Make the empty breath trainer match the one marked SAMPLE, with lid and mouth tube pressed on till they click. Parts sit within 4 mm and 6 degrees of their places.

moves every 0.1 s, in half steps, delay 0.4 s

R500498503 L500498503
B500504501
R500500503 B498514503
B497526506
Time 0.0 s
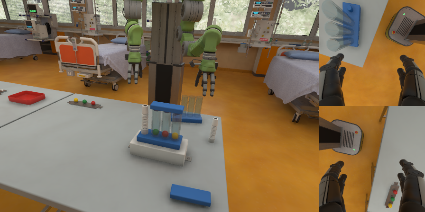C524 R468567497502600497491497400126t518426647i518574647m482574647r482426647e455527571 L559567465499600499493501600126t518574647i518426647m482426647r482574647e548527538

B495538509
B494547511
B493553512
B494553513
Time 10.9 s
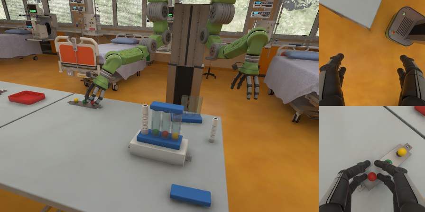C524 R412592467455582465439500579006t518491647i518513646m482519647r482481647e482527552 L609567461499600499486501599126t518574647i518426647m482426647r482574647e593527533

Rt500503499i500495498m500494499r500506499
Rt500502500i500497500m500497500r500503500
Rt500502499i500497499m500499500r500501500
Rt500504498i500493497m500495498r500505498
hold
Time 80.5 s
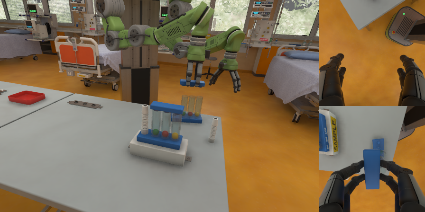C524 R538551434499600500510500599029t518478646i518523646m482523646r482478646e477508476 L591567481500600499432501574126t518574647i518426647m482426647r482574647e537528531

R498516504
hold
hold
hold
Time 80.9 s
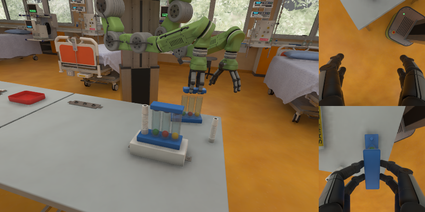C524 R543561442499600500505500600029t518478646i518523646m482523646r482478646e479516480 L591567481500600499432501574126t518574647i518426647m482426647r482574647e537528531

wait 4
R496498501
R494498500
R494498500
R494498500
hold
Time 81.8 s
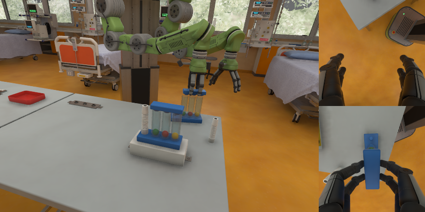C524 R543563442500600500505500600029t518478646i518523646m482523646r482478646e478518481 L591567481500600499432501574126t518574647i518426647m482426647r482574647e537528531

hold
hold
R494502503500498500500
R491506503
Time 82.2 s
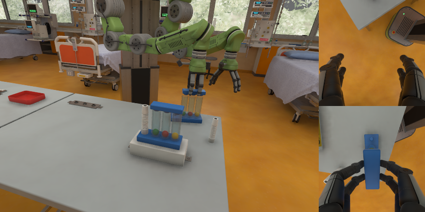C524 R542563442500600500505500600029t518478646i518523646m482523646r482478646e478518481 L591567481500600499432501574126t518574647i518426647m482426647r482574647e537528531

R493508501
R496510501
R497510500
R497510503
R499508501
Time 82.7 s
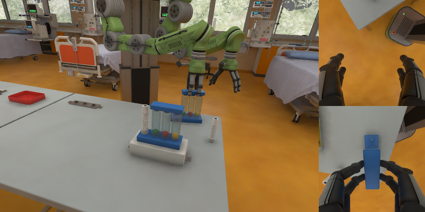C524 R541564442499600500504500600029t518478646i518523646m482523646r482478646e477518481 L591567481500600499432501574126t518574647i518426647m482426647r482574647e537528531

R497510503
R496510501
R496514501
R496518501
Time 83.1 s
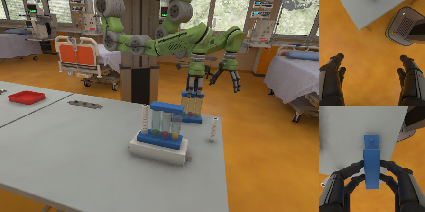C524 R541566442499600500504500600029t518478646i518523646m482523646r482478646e477520481 L591567481500600499432501574126t518574647i518426647m482426647r482574647e537528531

R496522501
R496526501
R496530501t500527487m500463482r500537481
R497500500
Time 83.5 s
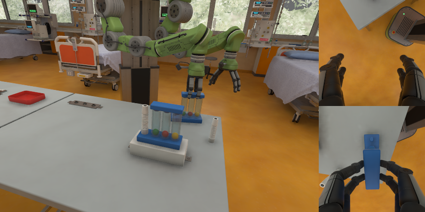C524 R541567442500600500504500600029t518478646i518523646m482523645r482478646e477520481 L591566481500600499432501574126t518574647i518426647m482426647r482574647e537528531

R497500500501500501500
hold
hold
hold
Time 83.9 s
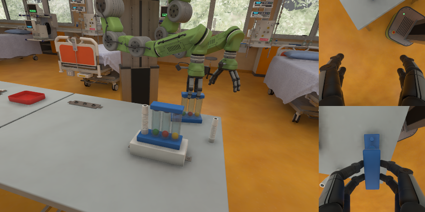C524 R541567442500600500504500600029t519478646i518523646m482523645r482478646e477521481 L591566481500600499432501574126t518574647i518426647m482426647r482574647e537528531

hold
hold
hold
hold
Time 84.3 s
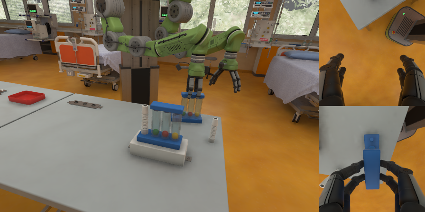C524 R541567442500600500504500600029t519478646i518523646m482523645r482478646e477521481 L591567481500600499432501574126t518574647i518426647m482426647r482574647e537528531

hold
hold
hold
hold
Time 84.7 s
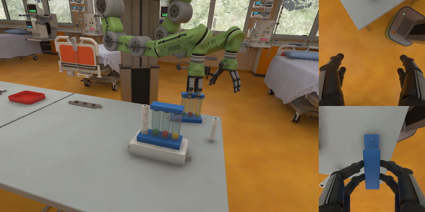C524 R541567442500600500504500600029t519478646i518523646m482523645r482478646e477521481 L591567481500600499432501574126t518574647i518426647m482426647r482574647e537528531

hold
hold
hold
hold
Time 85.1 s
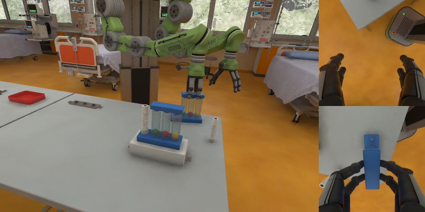C524 R541567442500600500504500600029t519478646i518523646m482523645r482478646e477521481 L591567481500600499432501574126t518574647i518426647m482426647r482574647e537528531

hold
hold
R499498501
hold
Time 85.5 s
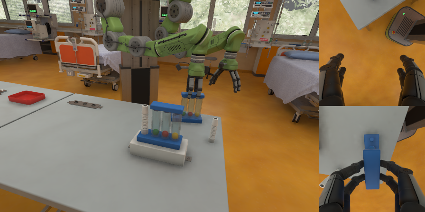C524 R541567442500600500504500600029t519478646i518523646m482523645r482478646e477521481 L591567481500600499432501574126t518574647i518426647m482426647r482574647e537528531

hold
hold
R496500501t500518493i500473490m500474490r500526490
Rt500504499i500493499m500493499r500507499
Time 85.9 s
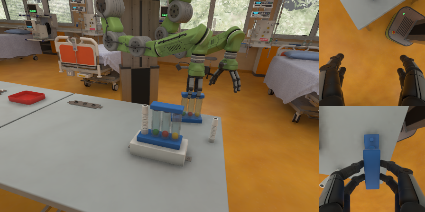C524 R542567442500600500504500600029t519478646i518523646m482523645r482478646e477521481 L591567481500600499432501574126t518574647i518426647m482426647r482574647e537528531

R494500500t500499500i500501500m500501500r500499500
Rt500499500m500501500
Rt500499500i500501500m500501500r500499500
Rt500498500i500501500m500501500r500498500
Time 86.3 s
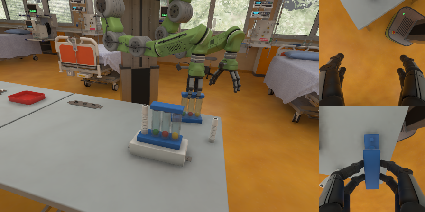C524 R541567442500600500504500600030t519478646i518524646m482524646r482478646e477521481 L591567481500600499432501574126t518574647i518426647m482426647r482574647e537528531

Ri500501500m500501500
hold
hold
hold
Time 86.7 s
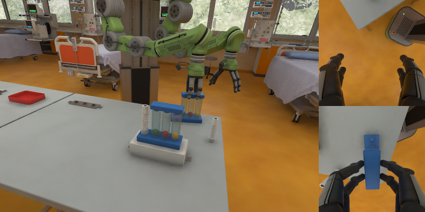C524 R541567442500600500504500600035t519476646i518526646m482526646r482476646e477521481 L591567481500600499432501574126t518574647i518426647m482426647r482574647e537528531

hold
hold
R499494501500498500500
R497484500500496500500
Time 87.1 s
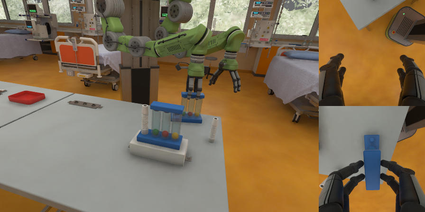C524 R541567442500600500504500600037t519474646i518527646m482527646r482474646e477521481 L591567481500600499432501574126t518574647i518426647m482426647r482574647e537528531

R499472499500490503500
R502466493498476507500
R503464486498462510500m500499500
R505466482498454513500t500499500r500499500
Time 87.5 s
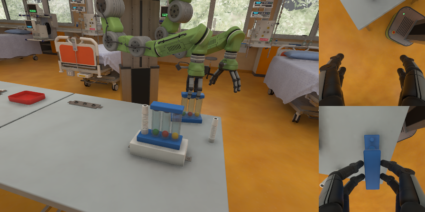C524 R541566442500600500503500600037t519474646i518527646m482527646r482474646e477521481 L591567481500600499432501574126t518574647i518426647m482426647r482574647e537528531

R505470476497450514500i500501500m500501500r500498500
R507478472494448514500t500498500
R507486472494448514500
R507492472492450512500r500499500e523486492
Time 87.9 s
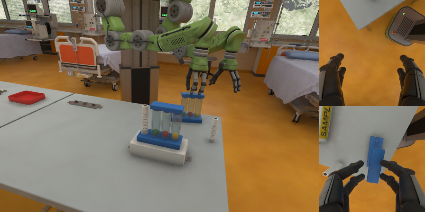C524 R542559439494600499482500598037t519474646i518527646m482527646r482474646e480514480 L591567481500600499432501574126t518574647i518426647m482426647r482574647e537528531

R507498472491450511500e517500498
R507504472490448510500
R507506475488448508500
R504510477487450507500
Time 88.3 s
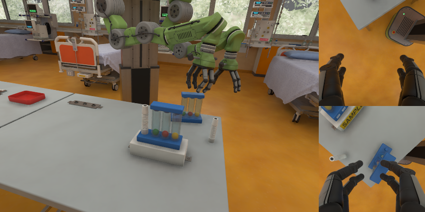C524 R544556433485598491446499584040t519472646i518528646m482528646r482472646e486504477 L591567481500600499432501574126t518574647i518426647m482426647r482574647e537528531

R504512477487450507500
R504514477486448505500
R502518479487448504500
R501518480486448502500
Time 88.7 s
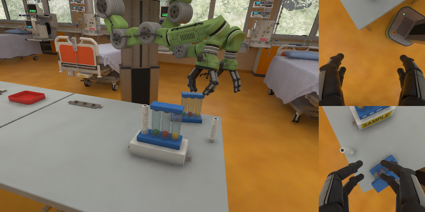C524 R546557426484596478418499558040t519472646i518528646m482528646r482472646e488505477 L591567481500600499432501574126t518574647i518426647m482426647r482574647e537528531

R501520480484450501500
R501520480484450501500
R501524480486448500500
R501526480486448497500
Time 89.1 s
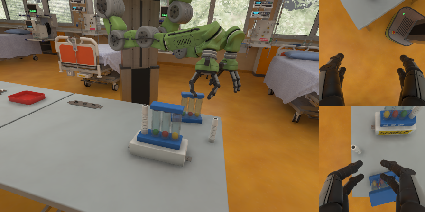C524 R547560421491593464403499523040t519472646i518528646m482528646r482472646e486509480 L591567481500600499432501574126t518574647i518426647m482426647r482574647e537528531

R499528479485450495500
R499530479486450494500
R501534480489452494500
R499536482492462494500
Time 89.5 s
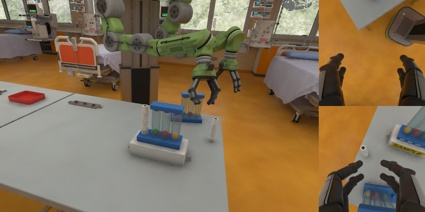C524 R549566415509588453402499479040t519472646i518528646m482528646r482472646e476520483 L591567481500600499432501574126t518574647i518426647m482426647r482574647e537528531

R499536484493472496500
R499532490
R499524496
R499512499
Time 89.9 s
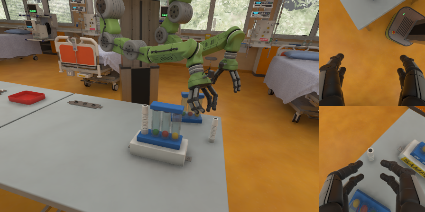C524 R550573411528583452415499448040t519472646i518528646m482528646r482472646e468527484 L591567481500600499432501574126t518574647i518426647m482426647r482574647e537528531

hold
hold
R497498503
hold
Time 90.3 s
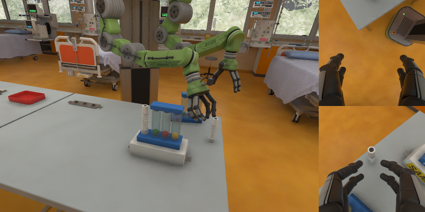C524 R550578409532582453418499443040t519472646i518528646m482528646r482472646e467529484 L591567481500600499432501574126t518574647i518426647m482426647r482574647e537528531

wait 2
R503510494
R509522486499500499500
R514530476
R515534475
R512528478
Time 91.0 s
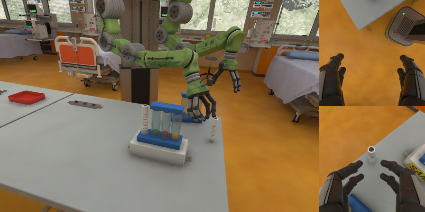C524 R550579409532582453418499443040t519472646i518528646m482528646r482472646e468529483 L591567481500600499432501574126t518574647i518426647m482426647r482574647e537528531

R508518485500500497500
hold
R497500500
hold
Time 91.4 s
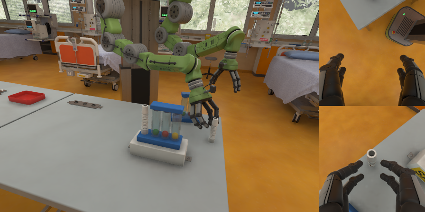C524 R554586404532582453418499443040t519472646i518528646m482528646r482472646e472530479 L591567481500600499432501574126t518574647i518426647m482426647r482574647e537528531

hold
hold
hold
R499498501
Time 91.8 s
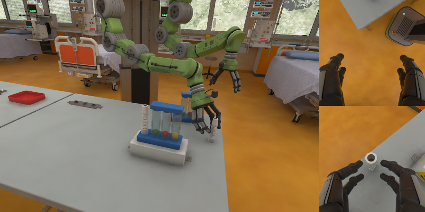C524 R555588403533582453418500443040t519472646i518528646m482528646r482472646e472530479 L591567481500600499432501574126t518574647i518426647m482426647r482574647e537528531

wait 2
Rt500504500i500495500m500496500r500504500
hold
Rt500504500m500496500r500504500
Rt500504500i500495500m500496500r500504500
Rt500504500m500496500r500504500
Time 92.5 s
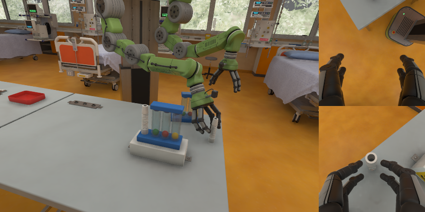C524 R555588403533582453418500443040t519472646i518528646m482528646r482472646e472530479 L591567481500600499432501574126t518574647i518426647m482426647r482574647e537528531

Rt500504500i500496500m500496500r500504500
Rt500504500i500496500m500496500r500504500
Rt500504500i500496500m500496500r500504500
Rt500504500i500496500m500496500r500504500
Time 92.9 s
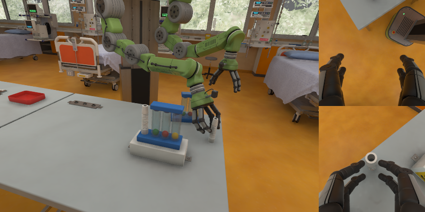C524 R555588403533582453418500443028t519478646i518522646m482523646r482477646e472530479 L591567481500600499432501574126t518574647i518426647m482426647r482574647e537528531

Rt500499500i500500501m500496500r500504500
Ri500501500m500496500r500504500
Rm500496500r500504500
Ri500500499m500496500r500504500
